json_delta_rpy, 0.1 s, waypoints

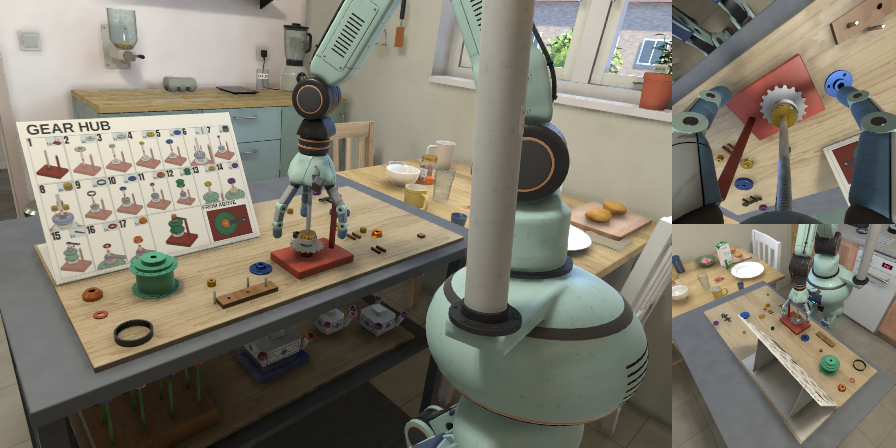R 324 123 102, 1 0 -100, 91 41 1, 128, tips 0 -72 148, 62 36 147, -62 36 148. Base. Camera -295 715 466, 62 -68 -39, -71 -70 8

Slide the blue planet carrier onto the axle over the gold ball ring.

{"arm": {"position": {"x": 0.0, "y": 0.0, "z": 33.0}, "rotation": {"roll": 0.3, "pitch": 0.2, "yaw": 0.2}, "grip": 0.81, "thumb": {"thumb_x": 0.0, "thumb_y": 7.0, "thumb_z": -1.0}, "index": {"index_x": -9.0, "index_y": -5.0, "index_z": -1.0}, "middle": {"middle_x": 8.0, "middle_y": -5.0, "middle_z": -1.0}}, "base": {"forward": 0.1, "left": 0.3, "turn_left": 0.0}}
